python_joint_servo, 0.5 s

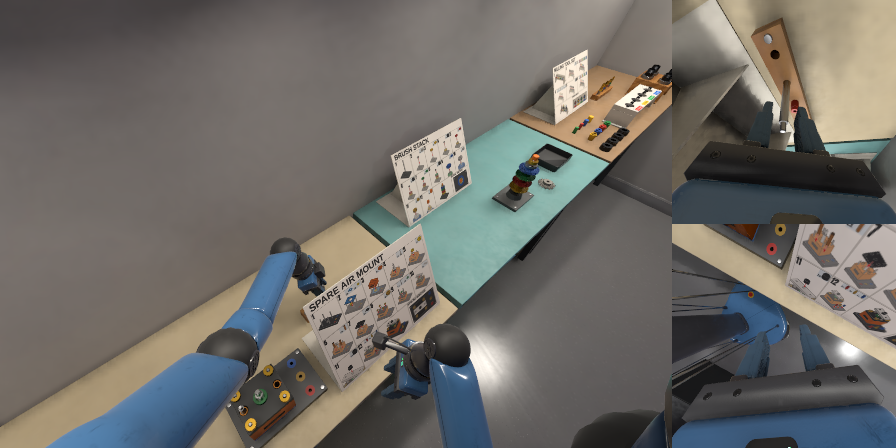R joints 1 -22 131 19 -106 113, 302 -152 1013, 5 30 -95, 95 -31 -5, 44. L joints -16 35 42 23 -71 -77, 606 -21 920, 2 -39 -92, 100 5 0, 32. Torso joints 841. Base. Camera 109 -9 1765, 67 -7 -74, -11 -99 0
right.servo_j([0.019, -0.383, 2.293, 0.323, -1.848, 1.973])
right.gripper.move(0.044)
left.servo_j([-0.280, 0.615, 0.740, 0.401, -1.242, -1.348])
left.gripper.move(0.032)
torso.move(0.841)
base.move(0.000, 0.000, 0.000)

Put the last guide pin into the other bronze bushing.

left.servo_j([-0.280, 0.612, 0.745, 0.400, -1.241, -1.348])
left.gripper.move(0.000)
